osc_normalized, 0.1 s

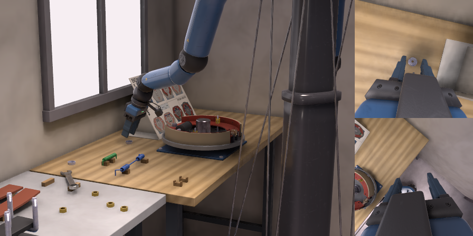R 426 -370 1093, 42 0 -91, 0 -100 0, 69. L 567 352 826, 29 24 -93, 64 -77 0, 41. Base. Camera -1552 1109 1412, 89 -41 -23, -42 -91 0

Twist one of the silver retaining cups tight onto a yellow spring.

[0.000, 0.000, 0.000, 0.000, 0.000, 0.000, -0.48, 0.001, 0.003, -0.054, 0.000, 0.000, 0.000, 0.13, 0.000, 0.000, 0.000]
